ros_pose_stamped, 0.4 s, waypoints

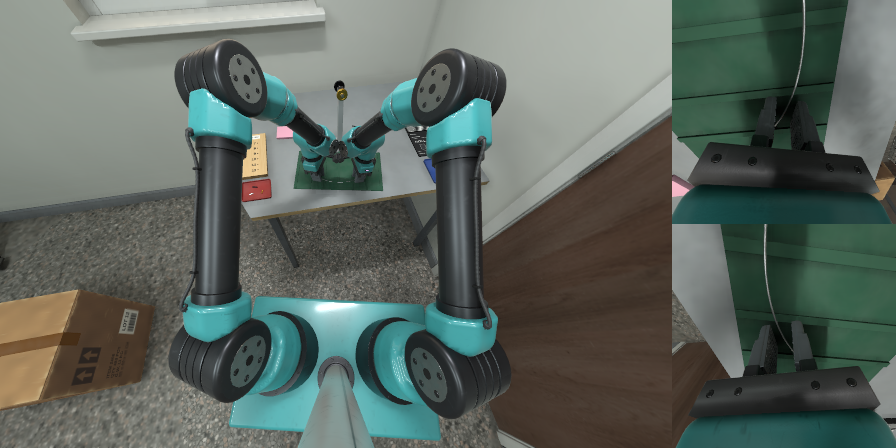R 642 -57 20, -3 10 -99, 95 30 0, 22. L 641 106 20, -3 -11 -99, -96 26 0, 22. Camera 35 3 723, 48 2 -88, 5 -100 0
right_pose: {position: {x: 0.6425, y: -0.0573, z: 0.0198}, orientation: {x: -0.591, y: -0.805, z: -0.033, w: 0.043}}
right_gripper: {position: 0.0215}
left_pose: {position: {x: 0.6405, y: 0.1058, z: 0.0199}, orientation: {x: 0.606, y: -0.794, z: 0.033, w: 0.046}}
left_gripper: {position: 0.0215}

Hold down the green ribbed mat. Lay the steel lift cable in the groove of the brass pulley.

right_pose: {position: {x: 0.6425, y: -0.0570, z: 0.0163}, orientation: {x: -0.591, y: -0.805, z: -0.032, w: 0.040}}
right_gripper: {position: 0.0084}
left_pose: {position: {x: 0.6404, y: 0.1058, z: 0.0172}, orientation: {x: 0.606, y: -0.794, z: 0.033, w: 0.046}}
left_gripper: {position: 0.0075}
